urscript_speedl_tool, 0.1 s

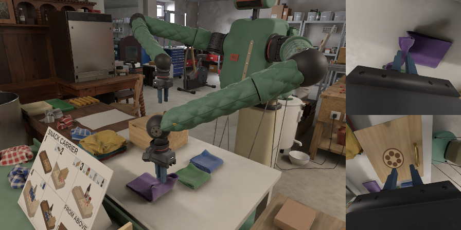R -46 362 1214, 0 100 0, 67 0 74, 34. L -32 526 730, 5 100 -3, -75 6 66, 12. Camera 616, 1 35 94, 100 -2 0

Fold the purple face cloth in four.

speedl(in_tool([0.006, 0.001, 0.001, 0.00, 0.00, 0.00]), a=5) # right
rq_move(177) # right
speedl(in_tool([-0.001, 0.108, -0.039, 0.36, -0.02, 0.00]), a=5) # left
rq_move(242) # left
